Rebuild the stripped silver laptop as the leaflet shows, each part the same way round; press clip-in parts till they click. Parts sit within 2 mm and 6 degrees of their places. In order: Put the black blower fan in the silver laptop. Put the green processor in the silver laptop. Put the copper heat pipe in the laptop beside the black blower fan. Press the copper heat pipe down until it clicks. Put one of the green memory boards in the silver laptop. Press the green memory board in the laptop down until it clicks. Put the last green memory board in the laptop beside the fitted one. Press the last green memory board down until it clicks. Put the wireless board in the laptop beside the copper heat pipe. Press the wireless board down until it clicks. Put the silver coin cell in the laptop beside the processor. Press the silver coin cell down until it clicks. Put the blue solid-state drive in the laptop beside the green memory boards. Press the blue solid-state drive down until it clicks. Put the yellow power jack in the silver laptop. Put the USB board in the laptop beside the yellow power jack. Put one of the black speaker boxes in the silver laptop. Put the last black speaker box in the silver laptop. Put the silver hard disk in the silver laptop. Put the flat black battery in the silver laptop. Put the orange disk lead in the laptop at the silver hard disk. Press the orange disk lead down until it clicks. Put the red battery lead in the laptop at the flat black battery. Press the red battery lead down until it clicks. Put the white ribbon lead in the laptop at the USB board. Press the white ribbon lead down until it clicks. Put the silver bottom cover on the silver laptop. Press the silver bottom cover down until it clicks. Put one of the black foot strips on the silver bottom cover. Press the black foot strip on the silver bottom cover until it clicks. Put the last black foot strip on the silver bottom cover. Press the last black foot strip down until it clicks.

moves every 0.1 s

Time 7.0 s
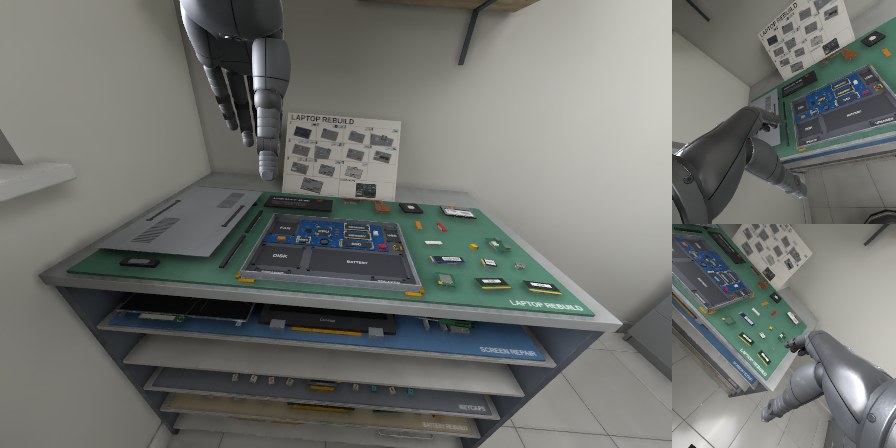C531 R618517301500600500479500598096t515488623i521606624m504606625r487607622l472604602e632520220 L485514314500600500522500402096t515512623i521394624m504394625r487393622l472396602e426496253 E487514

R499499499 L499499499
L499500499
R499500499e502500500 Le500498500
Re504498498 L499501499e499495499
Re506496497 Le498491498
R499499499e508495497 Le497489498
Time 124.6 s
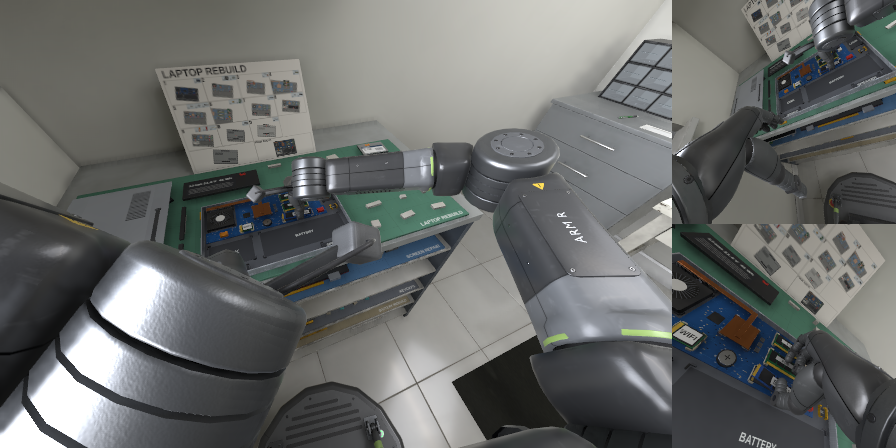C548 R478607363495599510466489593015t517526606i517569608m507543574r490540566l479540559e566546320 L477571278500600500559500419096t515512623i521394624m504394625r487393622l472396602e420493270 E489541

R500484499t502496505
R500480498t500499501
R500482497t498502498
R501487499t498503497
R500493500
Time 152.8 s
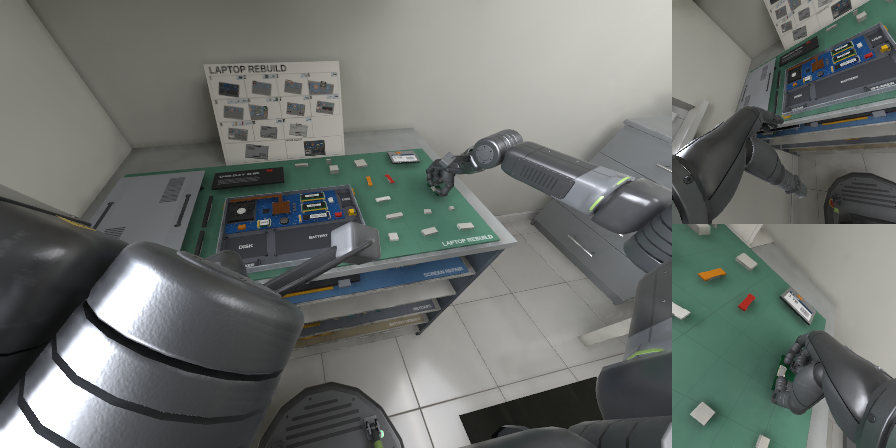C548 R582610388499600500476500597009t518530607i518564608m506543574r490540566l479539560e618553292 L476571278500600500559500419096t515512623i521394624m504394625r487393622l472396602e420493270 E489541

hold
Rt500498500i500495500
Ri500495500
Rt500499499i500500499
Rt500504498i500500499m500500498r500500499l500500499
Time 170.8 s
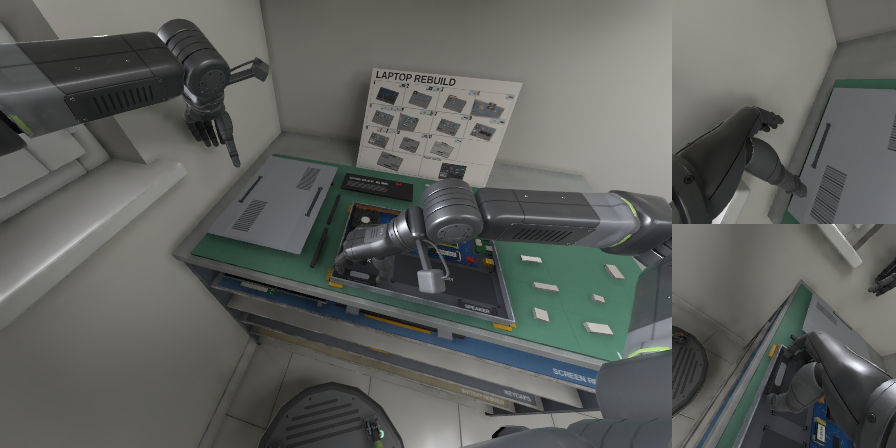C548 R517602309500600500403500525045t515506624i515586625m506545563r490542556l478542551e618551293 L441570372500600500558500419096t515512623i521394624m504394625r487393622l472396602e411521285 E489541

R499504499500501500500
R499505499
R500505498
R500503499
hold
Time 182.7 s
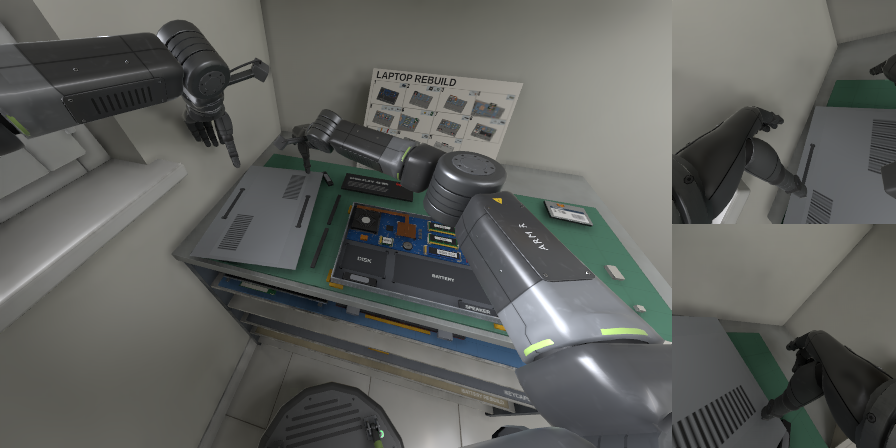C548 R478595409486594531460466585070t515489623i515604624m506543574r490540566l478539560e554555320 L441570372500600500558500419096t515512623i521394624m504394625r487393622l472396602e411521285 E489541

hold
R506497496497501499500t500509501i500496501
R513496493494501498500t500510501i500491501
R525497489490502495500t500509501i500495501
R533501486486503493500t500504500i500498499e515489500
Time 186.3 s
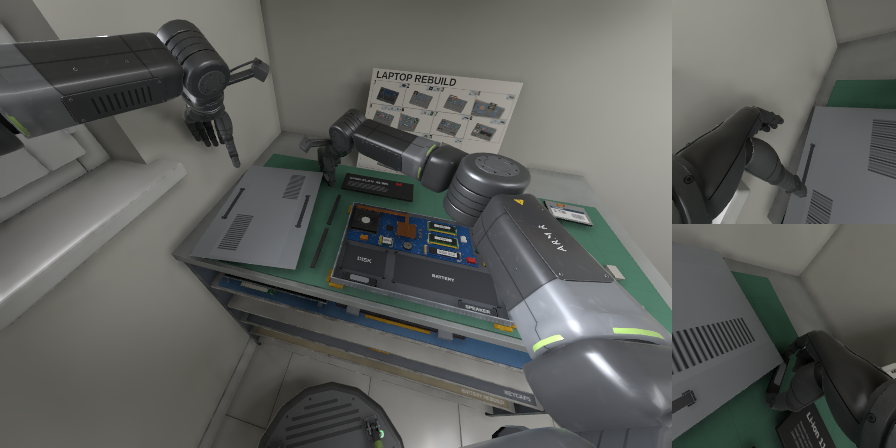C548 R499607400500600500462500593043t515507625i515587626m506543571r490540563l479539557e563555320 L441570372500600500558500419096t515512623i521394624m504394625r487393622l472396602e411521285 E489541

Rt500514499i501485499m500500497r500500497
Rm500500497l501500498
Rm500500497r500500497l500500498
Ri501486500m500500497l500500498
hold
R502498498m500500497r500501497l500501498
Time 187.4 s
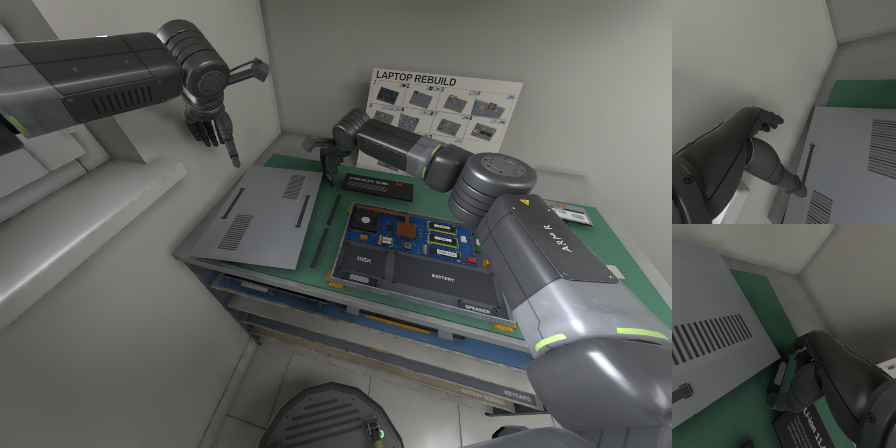C548 R501607399500600500462500593043t515507624i515587626m506544564r490542557l478541551e565555320 L441570372500600500558500419096t515512623i521394624m504394625r487393622l472396602e411521284 E489541

hold
R500493499
R500485499
R500475499e499486500
R500470499
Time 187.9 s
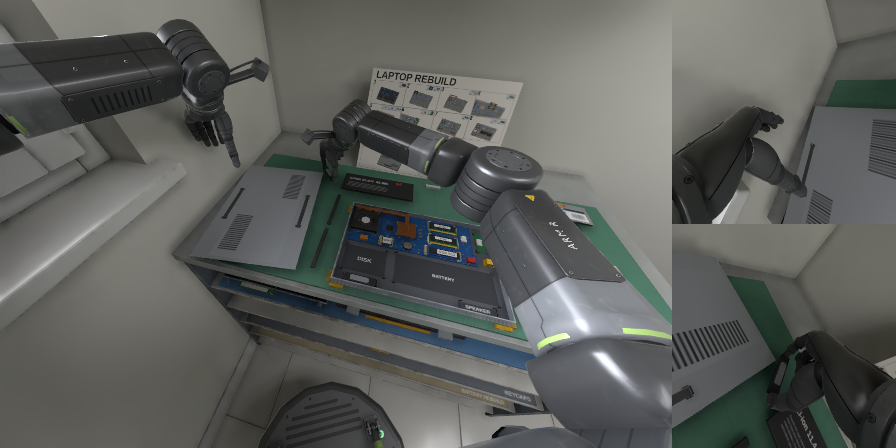C548 R501601399500600500462500593044t515507624i515587626m506544563r490542556l478542551e565552320 L441570372500600500558500419096t515512623i521394624m504394625r487393622l472396602e411521284 E489541

R500471499
R500478498
R500488499
hold
hold
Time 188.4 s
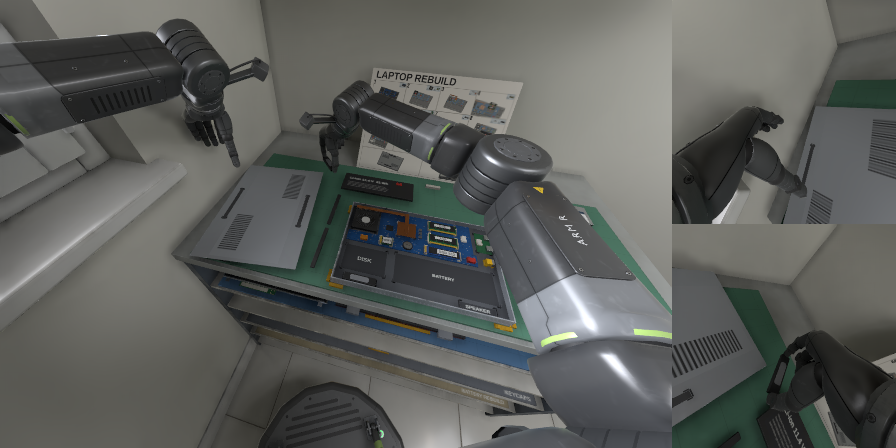C548 R501594399500600500462500593044t515507624i515587626m506544563r490542556l478542551e565548320 L441570372500600500558500419096t515512623i521394624m504394625r487393622l472396602e411521284 E489541

hold
hold
B500499499
R501499498t502514500m500501500r500501500 B499495490
B498488473
B496480455
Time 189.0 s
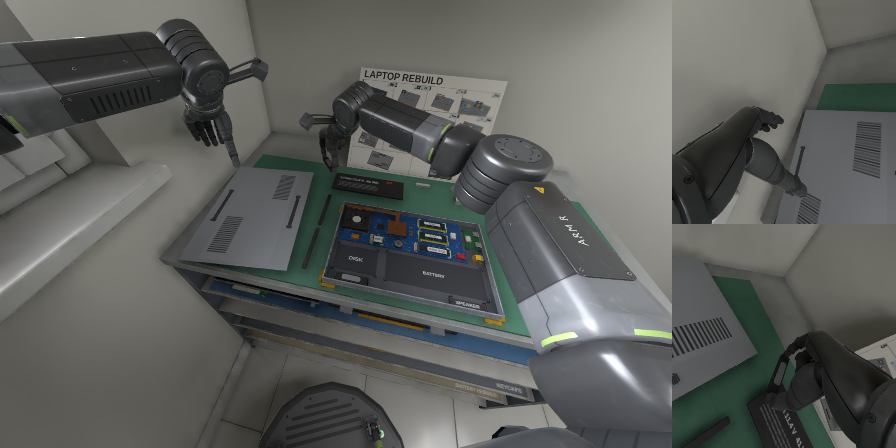C548 R501594399501600500462500592044t516507625i515587626m506545563r490543556l478542551e564548321 L441570372501600500559500419096t515512623i521394624m504394625r487393622l472396602e410521283 E489541

B495474443
B494472439
B494473441
B495477451
L496499497500500500500 B497485466
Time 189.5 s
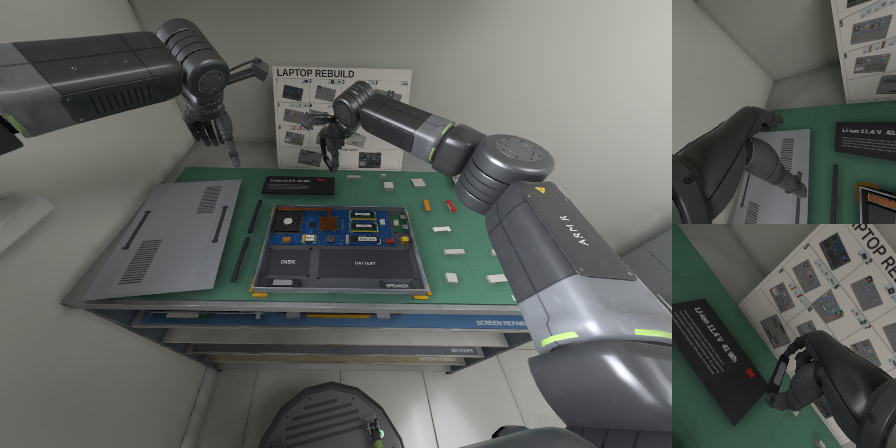C548 R500594399500600500462500593044t516507625i515587626m506545563r490543556l478542551e562548320 L440570372500600500558500419096t515512623i521394624m504394625r487393622l472396602e408521283 E489541

B499494485
L495500499
hold
hold
hold
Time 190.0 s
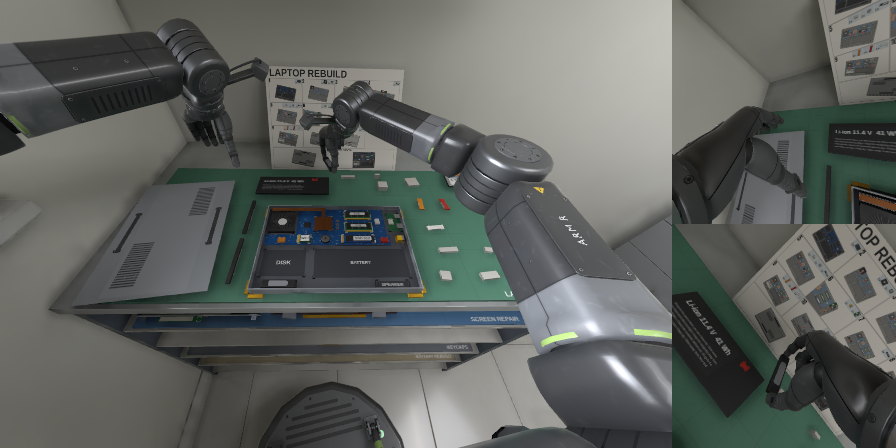C548 R501594399501600500462500592044t516507625i515587626m506545563r490543556l478542551e566548320 L441570372500600500558500419096t515512623i521394624m504394625r487393622l472396602e412521284 E489541

Rt500514499
hold
hold
hold
R502499492500498500500
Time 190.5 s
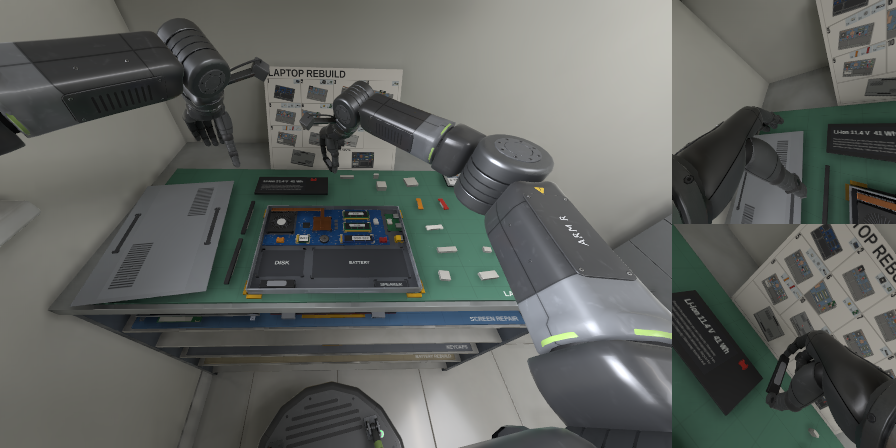C548 R501594399500600500462500592044t516507625i515587626m506545563r490543556l478542551e565548320 L441570372500600500558500419096t515512623i521394624m504394625r487393622l472396602e411521284 E489541

R506499484500495500500
R511499473500491500500
R514499464500487500500
R517499456500484500500
R519499450500481500500e547502485
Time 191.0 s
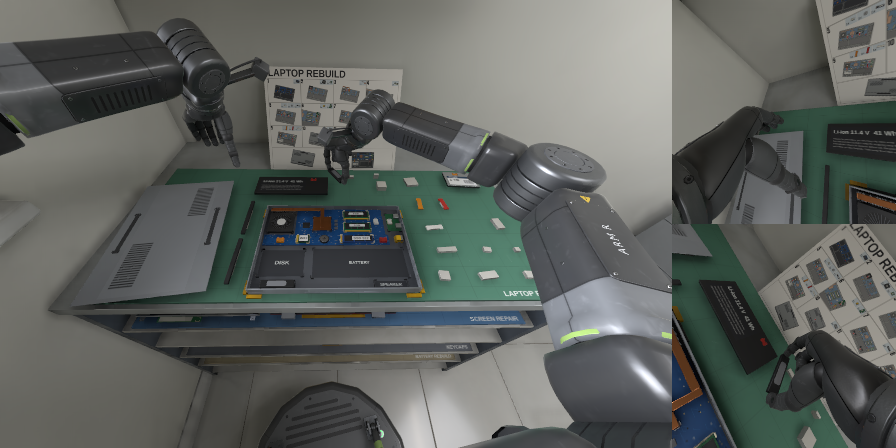C548 R507594383501600501444500583044t516507625i515587626m506545563r490543556l478542551e581549316 L441570372500600500558500419096t515512623i521394624m504394625r487393622l472396602e411521284 E489541

R520500447499480500500e546502482
R520500446499480500500e544503480
R519501446499480500500e539504480
R519500446499480500500
R519500446499481500500
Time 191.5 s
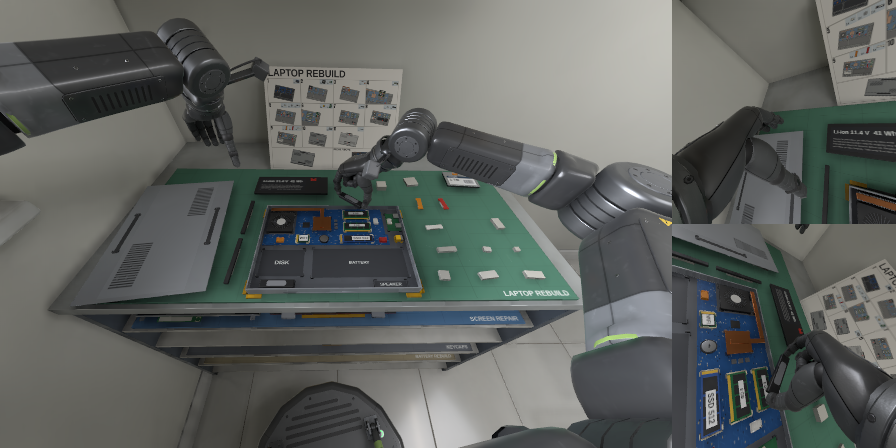C548 R516595357500600501420500560044t516507625i515587626m506545563r490543556l478542551e603550306 L441570372500600500558500419096t515512623i521394624m504394625r487393622l472396602e411521285 E489541

R520500446499481500500
R520500446499480500500
R519500447499480500500
R519499447499480500500e527499473
R519499447499480500500
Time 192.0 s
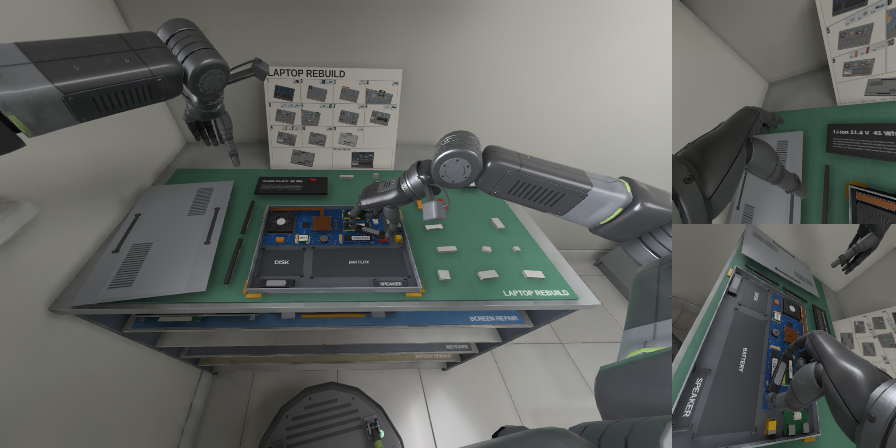C548 R526595331500600501405500531044t516507625i515587626m506545563r490543556l478542551e618552293 L441570372500600500558500419096t515512623i521394624m504394625r487393622l472396602e411521285 E489541

R519500446499480500500
R519502447499481500500
R517506453499482500500
R514509460499485500500
R509513474499490500500
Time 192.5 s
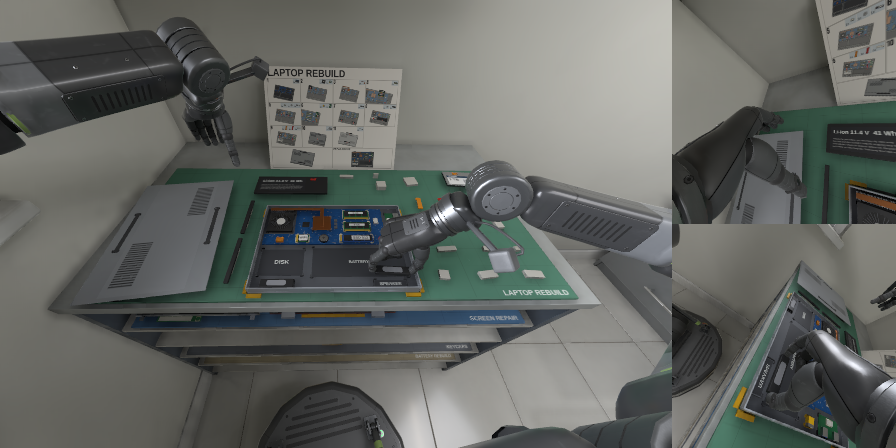C548 R534598308500600500400500502044t516507625i515587626m506545563r490543556l478542551e628553279 L441569372500600500558500419096t515512623i521394624m504394625r487393622l472396602e411521285 E489541

R504515487500495500500
R500510496
hold
hold
Rt499514499
hold
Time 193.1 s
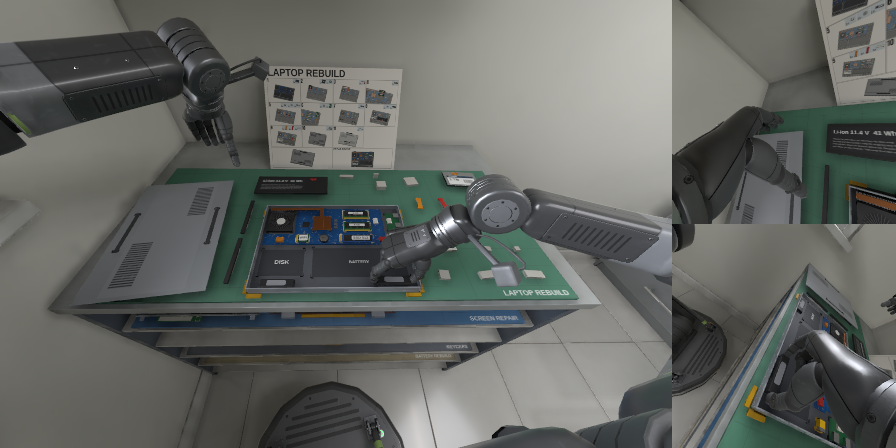C548 R535602307500600500400500499044t515507625i515587626m506545563r490543556l478542551e629554277 L441570372500600500558500419096t515512623i521394624m504394625r487393622l472396602e411521285 E489541

R500499499
hold
R499500499499499500500
R498502500
R498504500500499500500
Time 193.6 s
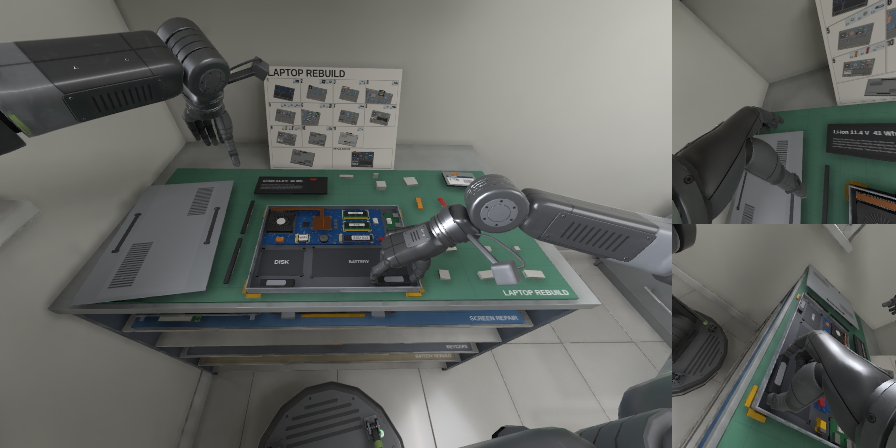C548 R535602307500600500400500499044t514508624i515587626m506545563r490543556l478542551e629554277 L441569372500600500558500419096t515512623i521394624m504394625r487393622l472396602e411521285 E489541

R498505499
R499504498t502514500
R499503499
hold
R499500499
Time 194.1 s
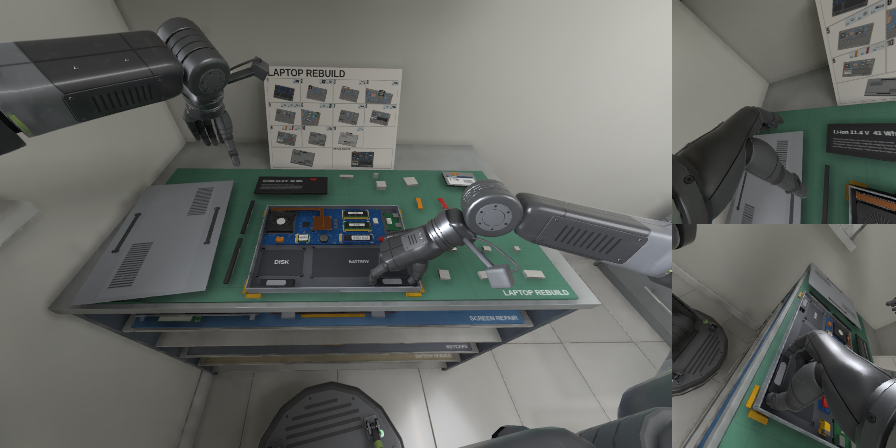C548 R534604307500600500400500498044t515507625i515587626m506545563r490543556l478542551e629555278 L441569372500600500558500419096t515512623i521394624m504394625r487393622l472396602e411521285 E489541

hold
hold
hold
hold
R499499499
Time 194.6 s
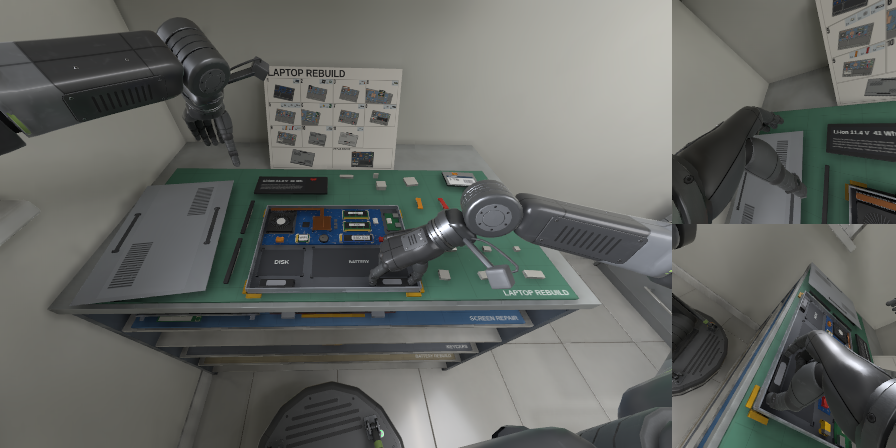C548 R534604307500600500400500498044t515507625i515587626m506545563r490543556l478542551e629555278 L441570372500600500558500419096t515512623i521394624m504394625r487393622l472396602e411521285 E489541

hold
R498500499
hold
R499499499
hold
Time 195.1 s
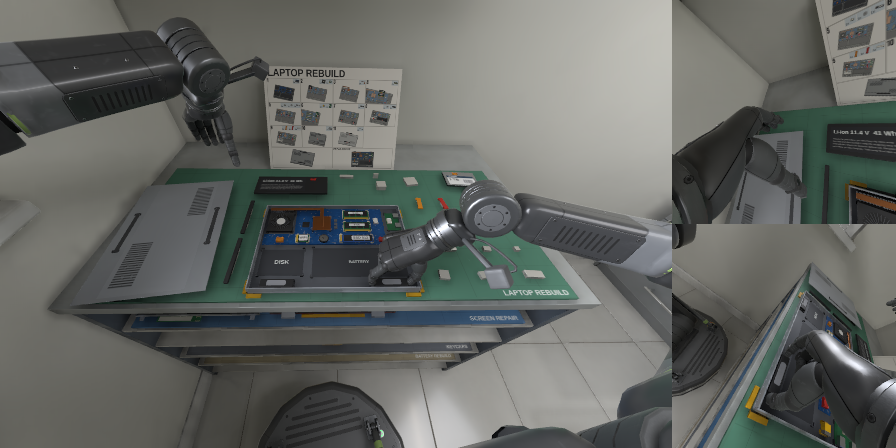C548 R534605307500600500400500498044t515507625i515587626m506545563r490543556l478542551e628555278 L441570372500600500558500419096t515512623i521394624m504394625r487393622l472396602e411521285 E489541

Rt500511500i500489500
R499500499t500504500i500496500
Rt500499500i500501500
R499499499t500499500i500501500
R499497499t500498500i500502500
R500494499t500498500i500502500
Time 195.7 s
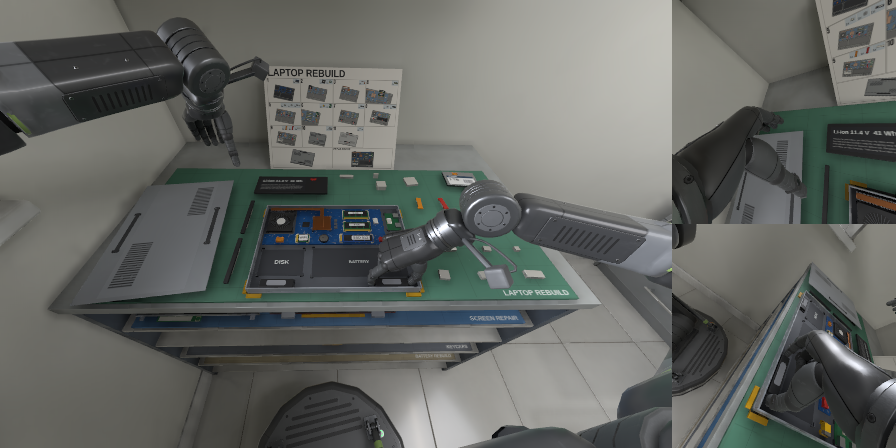C548 R534604307500600500400500498047t515505625i515589625m506545563r490543556l478542551e628555278 L441570372500600500558500419096t515512623i521394624m504394625r487393622l472396602e411521285 E489541

R500490499t500496500i500504500
R499486499t500497500m500499503r500499502l500499501
R499483499t500497500i500503500m500499506r500497503l501497503
R499484499r500498506l501498505
R499488499m500500506r500499504e498494502
